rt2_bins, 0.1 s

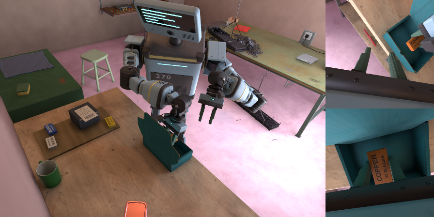R 580 30 992, 17 -19 -97, -69 -72 2, 39. L 493 195 1067, 56 -16 -82, -6 -99 15, 40. Base. Camera 1307 43 1772, -77 -5 -63, -11 99 5

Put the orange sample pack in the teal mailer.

0 133 131 117 128 128 128 175 128 128 128 128 128 128 162 128 128 128
